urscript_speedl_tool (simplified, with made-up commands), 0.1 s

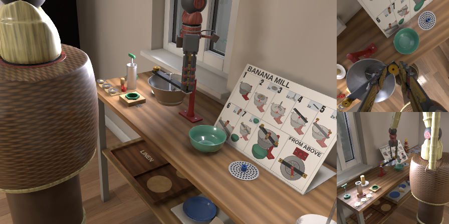R 89 439 1042, 0 100 0, -1 0 -100, 37. Base. Camera 665, 2 48 88, 100 -5 0

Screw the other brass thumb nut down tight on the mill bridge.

speedl(in_tool([0.002, 0.004, 0.005, 0.02, -0.01, 0.29]), a=5)
rq_move(255)
set_base([0.000, 0.000, 0.00])
